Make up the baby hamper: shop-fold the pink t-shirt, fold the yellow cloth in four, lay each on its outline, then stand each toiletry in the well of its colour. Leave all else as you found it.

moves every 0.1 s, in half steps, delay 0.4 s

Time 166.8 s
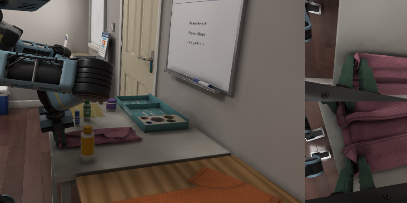C515 R422613494507597524591484538011e464535425 L411614515524595480591485538010e385544600

L505506502
R504506501
L501504502
R502504499498500501490 L501504502
hold
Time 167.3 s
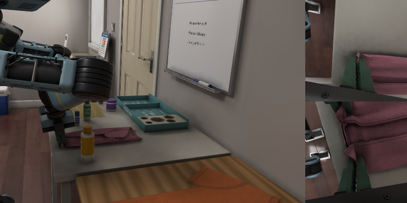C515 R423613494507597524591484538004e464534425 L412614515524595479591485537004e385544601

R502506499
L501506502
hold
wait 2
R502502499 L503502501
R504496501499500503500 L503496503501498504500
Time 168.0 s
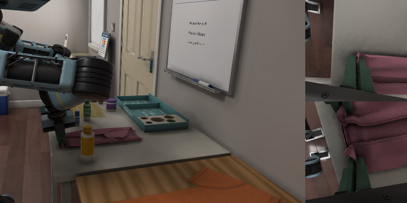C515 R423613494507597523591484538004e464534425 L413614515524595479591485537004e385544601

R507488502499500504500 L506488504
R508480504499500504500 L508480504499500504500
R508474504499502503500 L508474504
R510472503497500503500 L510470503499500503500
R512472504497500503500 L510470505499500503500
R513472506499500503500 L513472506499500504500
R515472506499500504500 L515472506498500505500
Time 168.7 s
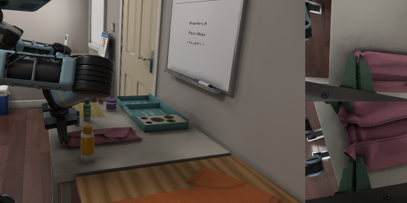C515 R424610495504597523592487538004e465532423 L414611516522595479592487538004e385542601

R517472505498500505500 L517472507
R520472508498500505500 L520472508499500503500e501470502
R522472509 L520472510499500504500e501472502
R525472510499500503500 L522472509498500505500
R527474510498500505500 L525472510498500505500
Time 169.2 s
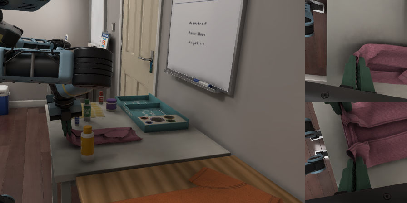C515 R428602496501598521592491538004e465527421 L417603517519596478592491538004e385537602

R527476512e499484496 L527474512
R527476512499500504500e497484499 L527476512499500504500
R527478512498500505500e498486501 L529478511498500505500
R530480513 L532480512
R532482514499500503500 L532482514499500504500
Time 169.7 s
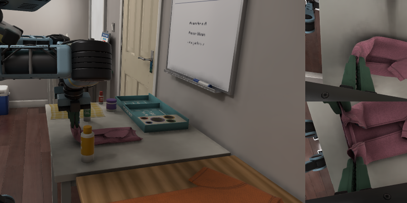C515 R433596498498598520592494538004e464522419 L423596519516596477592494538004e384531603

R532482514499500504500 L532482514499500504500
R534484513498500505500 L532484514499500504500
R534486513 L532486514499500503490
R533488516499500503500 L535486515497500503500
R534490513499500504500 L535488515498500505500
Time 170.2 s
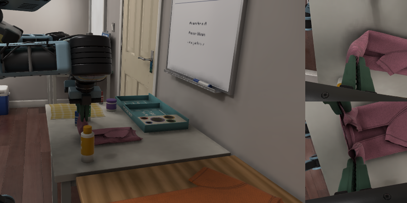C515 R442589502494598518592499538004e464519419 L432590523511596475592499538004e385528602

R534492513498500505500 L535492515499500504500
R537494515498500505500 L534496513499500504500
R535498515e500500517 L535498515e511496490
R535502515499500503500e500502517 L537500515499500503500
R535502515499502503500e500504517 L537500515498500505500
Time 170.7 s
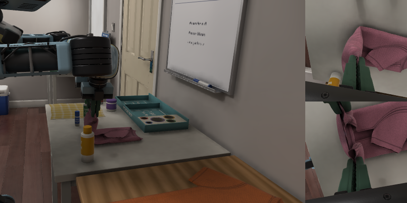C515 R451586506490598517592503538004e464520420 L441586527508596474592503538003e387527601

R535502515498502505500e500508517 L535502515
R537502515498500505500e499506522 L535502515499500503500
R534504513 L532502514499500504500
R532506514499500503500 L532504514499500504500
R532508514499500504500 L532508514499500504500
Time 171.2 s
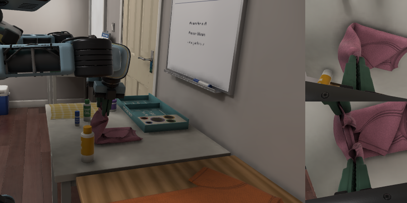C515 R461586510487598515592507537004e464521425 L451586531504596472592507538003e390527598

R532512512498500505500 L532512514498500505500
R532514512 L532514512
R528516514499500503500 L530516513499500503500
R527516512499500504500 L527516512499500504500
R527518512498500505500 L527518512498498505500
